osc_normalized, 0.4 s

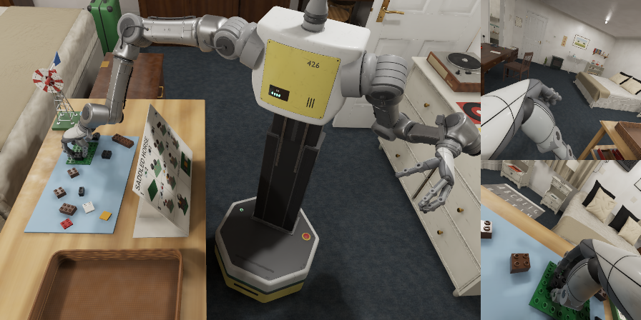R 367 -769 36, 1 -1 -100, 40 -92 1, 26, tips 15 28 134, 26 70 136, 7 71 135, -11 47 60. L 247 405 359, 50 -63 -59, -81 -59 -6, 104, tips 9 10 133, 25 -112 135, 6 -113 135, -11 -113 131. Camera 1012 178 1066, -65 -24 -72, -41 91 7

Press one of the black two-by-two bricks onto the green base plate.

[0.000, -0.004, 0.012, 0.000, 0.000, 0.000, 0.42, -0.008, -0.075, 0.014, 0.007, 0.041, 0.010, 0.001, 0.044, 0.012, 0.000, 0.000, 0.000, 0.002, -0.004, 0.001, 0.000, 0.000, 0.000, -1.00, 0.000, 0.000, 0.000, 0.000, 0.000, 0.000, 0.000, 0.000, 0.000, 0.000, 0.000, 0.000]
